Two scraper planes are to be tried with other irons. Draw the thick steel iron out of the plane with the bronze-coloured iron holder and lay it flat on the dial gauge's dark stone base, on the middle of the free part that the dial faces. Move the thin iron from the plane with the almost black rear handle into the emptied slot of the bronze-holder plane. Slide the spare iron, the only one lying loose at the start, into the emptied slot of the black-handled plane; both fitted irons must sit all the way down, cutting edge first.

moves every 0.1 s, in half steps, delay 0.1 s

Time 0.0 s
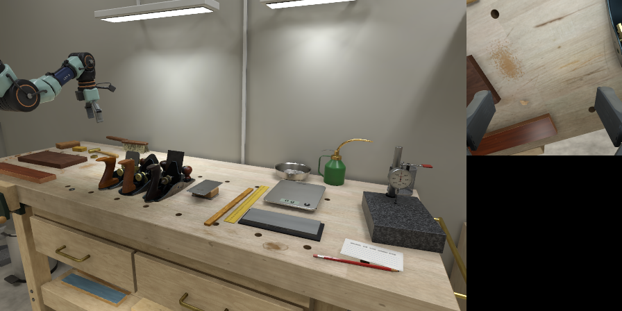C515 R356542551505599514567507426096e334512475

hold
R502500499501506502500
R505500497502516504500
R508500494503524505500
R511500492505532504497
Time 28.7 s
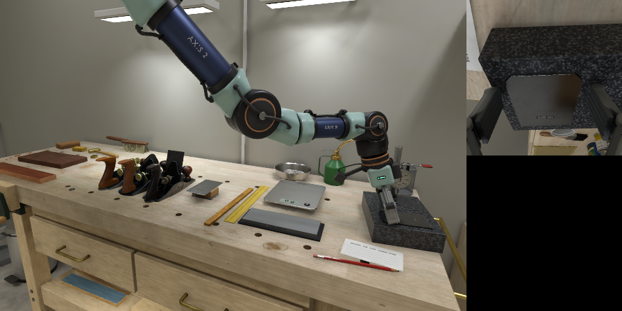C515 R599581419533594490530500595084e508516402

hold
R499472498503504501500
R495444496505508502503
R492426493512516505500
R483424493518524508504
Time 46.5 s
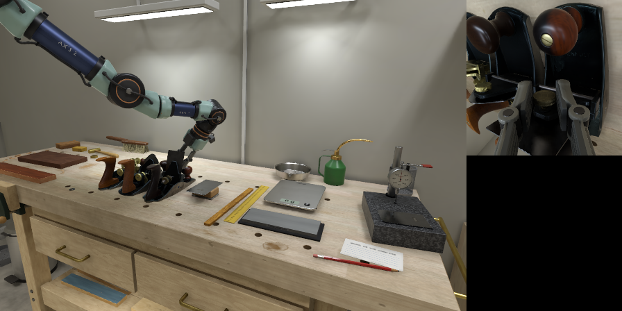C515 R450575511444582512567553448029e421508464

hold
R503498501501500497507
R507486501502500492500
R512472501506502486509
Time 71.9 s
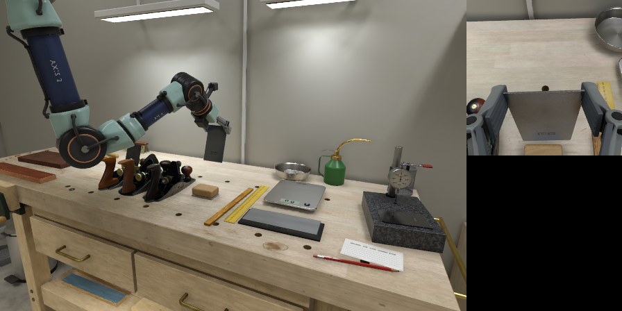C515 R483541500533562571591501458072e404537420

B500556500
B500557500
B500553500
B500546500
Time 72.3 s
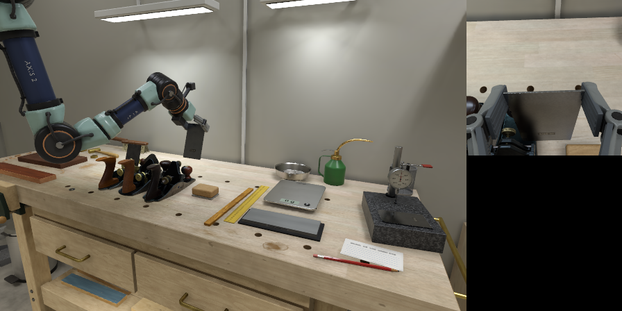C515 R461541510533562571590501457072e382537431

B500534500
B500518500
hold
hold
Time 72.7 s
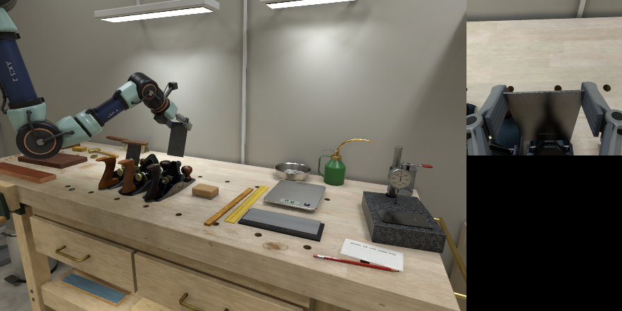C515 R450541516533562571590501457072e373537435

hold
hold
hold
hold
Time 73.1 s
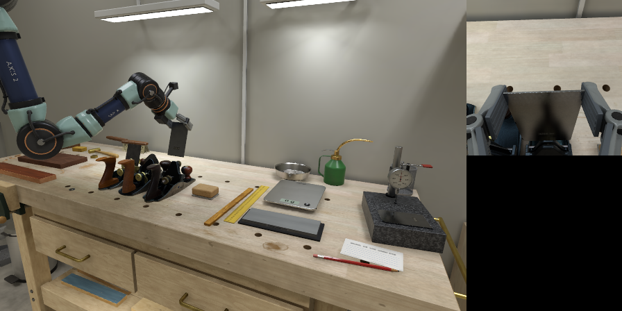C515 R451541516533562571590501457072e374537435

R499506498
R499512494
R498514492
R499512494497500499500
R498508496
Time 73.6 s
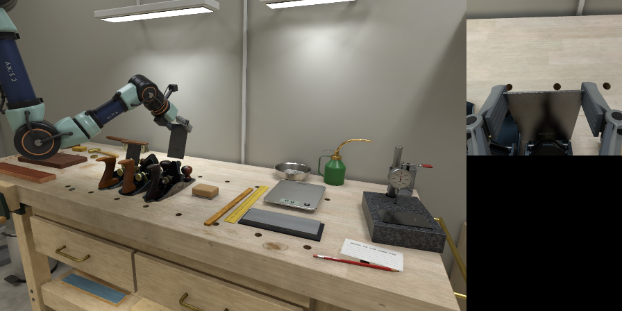C515 R450544515533562571590501457072e372537434

R500502500
hold
hold
hold
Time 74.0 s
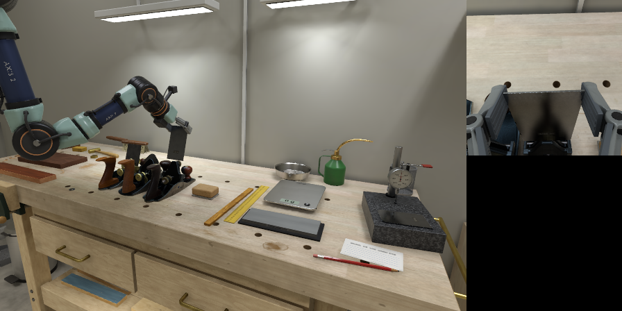C515 R450545515533563571590500457072e372537434

hold
hold
R502500499
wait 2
R500498500
hold
R500500500
R499502498
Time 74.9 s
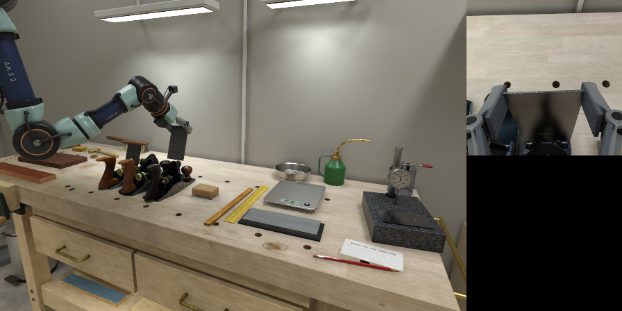C515 R451545514533563571590500457072e372537434

R499504498501500502500
R499506498
R499506498
R499506498
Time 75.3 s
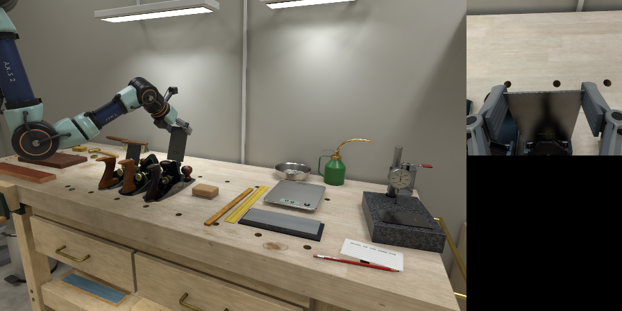C515 R450546514533562571590501457072e372538434

R499506498
R500500500
hold
hold
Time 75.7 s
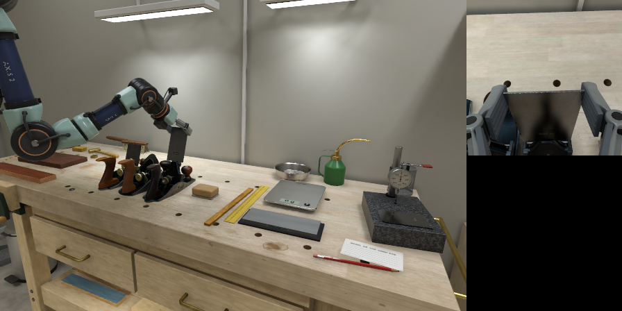C515 R450546514533562571590501457072e372538434

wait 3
R501500502
R502500504
R502502504
R502502504
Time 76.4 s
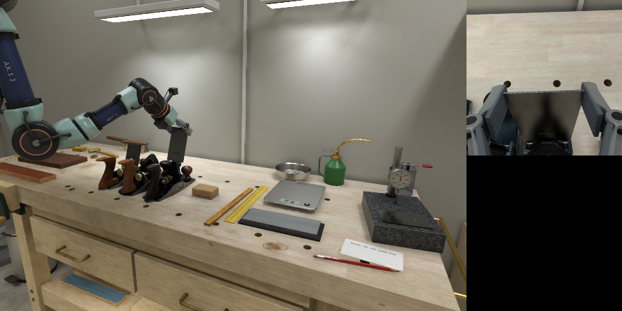C515 R451546515533563571590501457072e372538434

R501502502
R500502500
R498502496
R497500495
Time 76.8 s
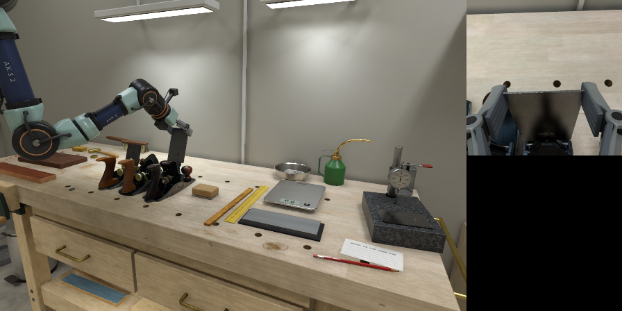C515 R451547515533563571590501457072e372538434

R497500495
R498504496
R501508497
R501510497
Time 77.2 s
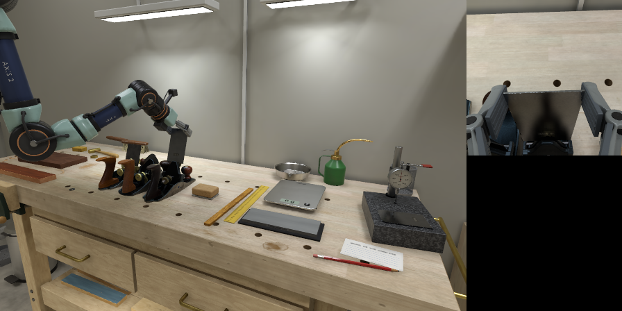C515 R450548514533562571590501457072e371538433

hold
hold
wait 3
R497500499
hold
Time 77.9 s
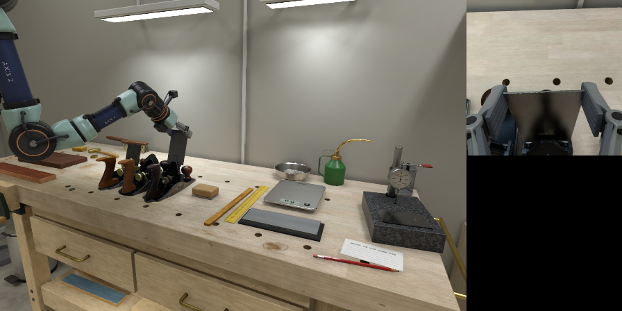C515 R450548514533562571590501457072e371538433

hold
hold
R496520493
R493542488
R491552484
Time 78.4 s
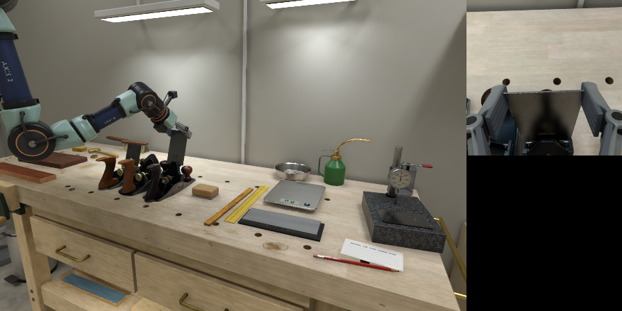C515 R450552513533562571590501457072e369538431

R491550484
R491550484
R493550483
R495542487
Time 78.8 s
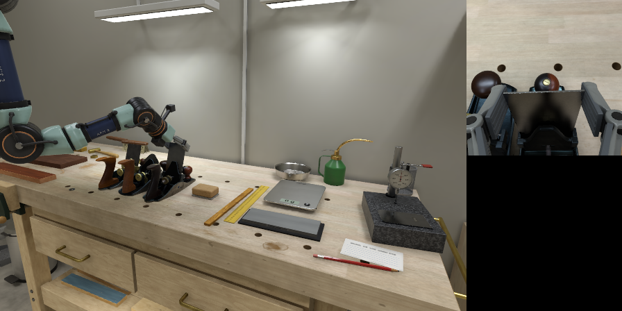C515 R448563510533562571591501458072e364538428

R494532489
R495524491
R497518495
R498510496
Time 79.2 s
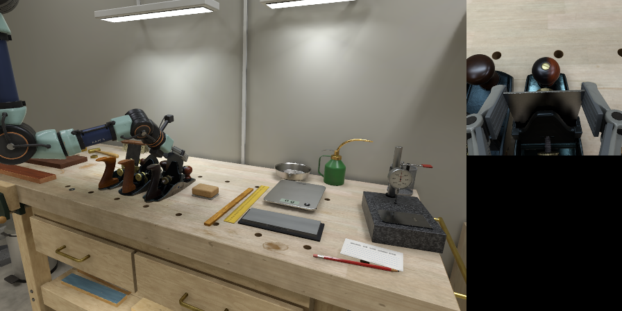C515 R447570507533562571590501457072e362538427

R499504498
hold
hold
R500500500
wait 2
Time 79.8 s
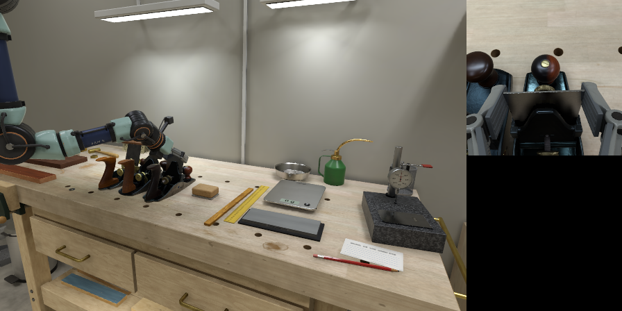C515 R447570507533562571590501457072e362538427

hold
R499500498500500500516
hold
hold
hold
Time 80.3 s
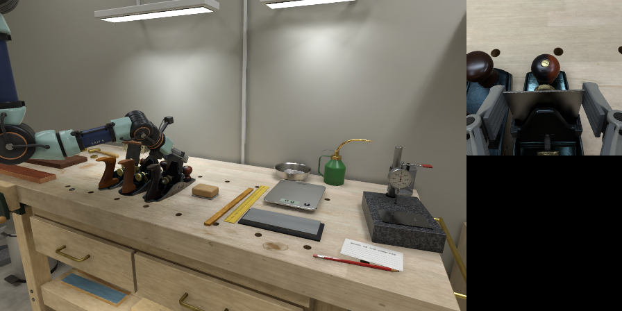C515 R447570507533562571590501457083e362538427

hold
hold
R502496504498500501500
R504488507489500506500
R506482511481500510500
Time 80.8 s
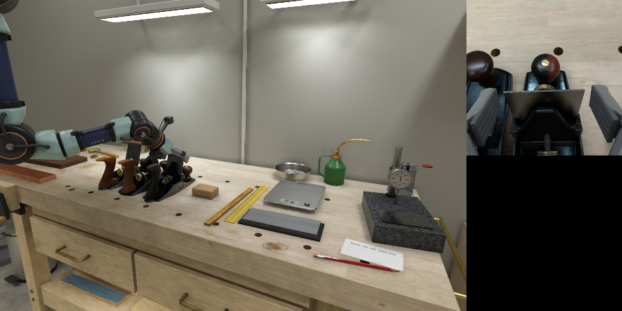C515 R447570508532564570590501457088e364538428

R508484514472500515500
R508490514467500518500
R509492513467500518500
R508494514467500518495
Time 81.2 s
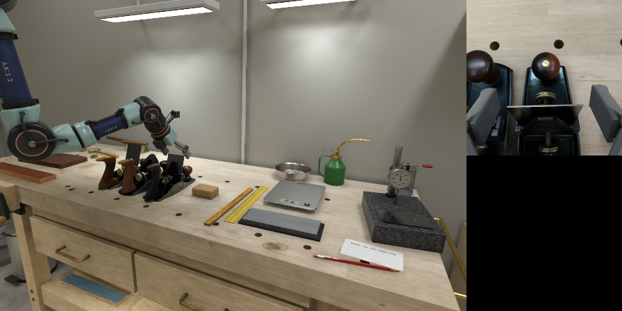C515 R449567510524580554590502457088e375537437

R507496512465500519500
R507496512466500521492
R506498511466500521500
R504502507467498518495
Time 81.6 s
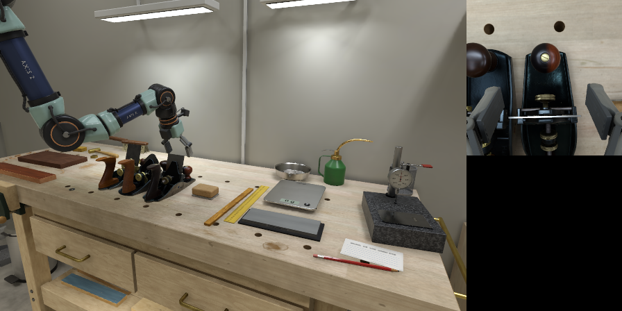C515 R450566513512594532590504456079e388532449

R502506504467498518500
R501510502467500520493
R499514498467500520500
R498518496467498520489
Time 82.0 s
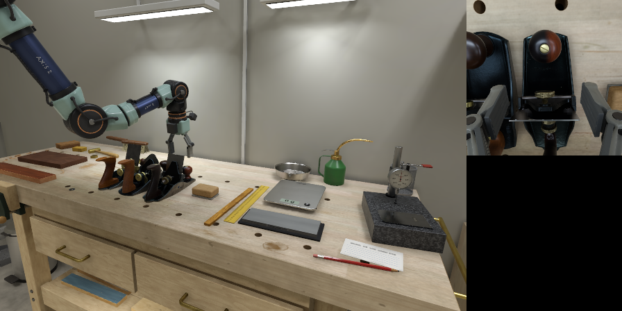C515 R450568514498600508589505455068e398525460

R496520493471498518500
R496522493475500513484
R497524495488500507500
R497524495495500503500
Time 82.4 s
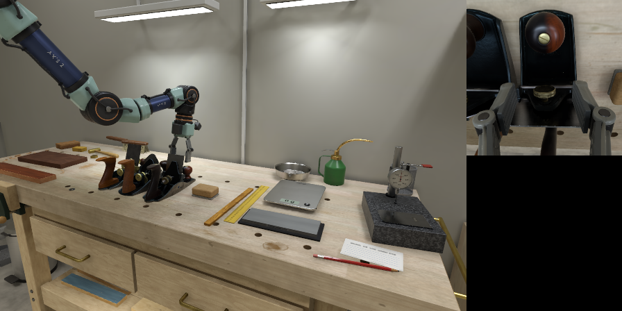C515 R450572512486598488589507455048e403519466

R498514496
hold
R500500500500500500463
R500500500
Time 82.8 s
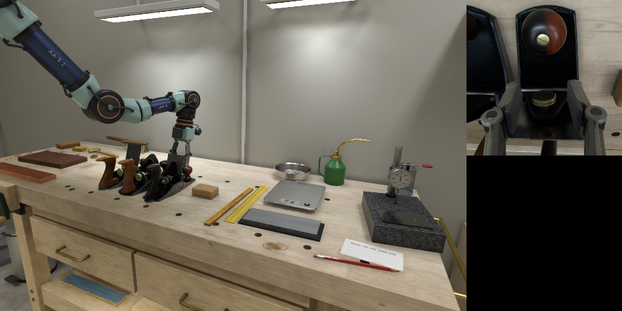C515 R449575512486598486589507455045e403519466

hold
hold
hold
hold
